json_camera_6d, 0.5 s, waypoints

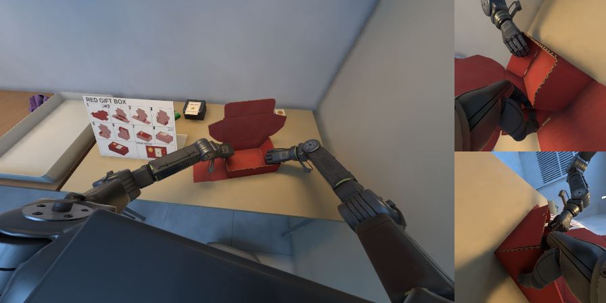R 221 42 776, -15 15 98, -98 8 -16, 32, tips 12 17 104, 17 63 105, 3 59 105, -10 56 102, -23 58 92. L -3 24 781, -6 24 97, -96 25 -12, 0, tips 15 -31 91, 16 -42 92, 5 -38 52, -9 -36 47, -18 -35 43. Base. Head 16 54. Camera 1473, 0 -58 -81
{"right": {"position": [0.221, 0.042, 0.776], "rotation": [0.106, 0.986, -0.131, -0.983, 0.085, -0.160], "gripper": 0.032, "thumb": [0.012, 0.017, 0.104], "index": [0.017, 0.063, 0.105], "middle": [0.003, 0.059, 0.105], "ring": [-0.010, 0.056, 0.102], "little": [-0.023, 0.058, 0.092]}, "left": {"position": [-0.003, 0.024, 0.781], "rotation": [0.276, 0.936, -0.217, -0.960, 0.255, -0.119], "gripper": 0.000, "thumb": [0.015, -0.031, 0.091], "index": [0.016, -0.042, 0.092], "middle": [0.005, -0.038, 0.052], "ring": [-0.009, -0.036, 0.047], "little": [-0.018, -0.035, 0.043]}, "base": [0.000, 0.000, 0.000], "head": [0.283, 0.946]}

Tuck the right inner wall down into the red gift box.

{"right": {"position": [0.230, 0.042, 0.778], "rotation": [0.110, 0.985, -0.133, -0.984, 0.089, -0.152], "gripper": 0.005, "thumb": [0.014, 0.032, 0.102], "index": [0.018, 0.050, 0.104], "middle": [0.003, 0.049, 0.104], "ring": [-0.010, 0.050, 0.102], "little": [-0.023, 0.051, 0.092]}, "left": {"position": [-0.003, 0.024, 0.782], "rotation": [0.275, 0.936, -0.217, -0.960, 0.255, -0.118], "gripper": 0.000, "thumb": [0.015, -0.049, 0.080], "index": [0.021, -0.024, 0.075], "middle": [0.005, -0.038, 0.053], "ring": [-0.009, -0.036, 0.047], "little": [-0.018, -0.034, 0.044]}, "base": [0.000, 0.000, 0.000], "head": [0.282, 0.946]}
